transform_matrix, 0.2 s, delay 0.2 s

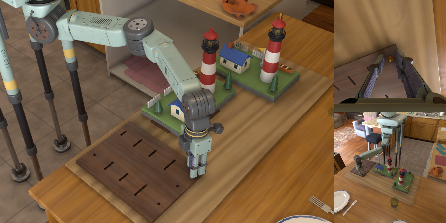R 905 -28 43, 0 0 -100, 92 -38 0, 29. Base. Camera 1373 -680 996, -49 55 -68, 75 66 0
matrix: 0.382 0.924 0.000 0.905 0.924 -0.382 0.001 -0.028 0.001 0.000 -1.000 0.043; gripper: 0.029
base: 0.000 0.000 0.000

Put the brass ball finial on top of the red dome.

matrix: 0.382 0.924 0.001 0.905 0.924 -0.382 0.001 -0.028 0.002 0.000 -1.000 0.042; gripper: 0.009
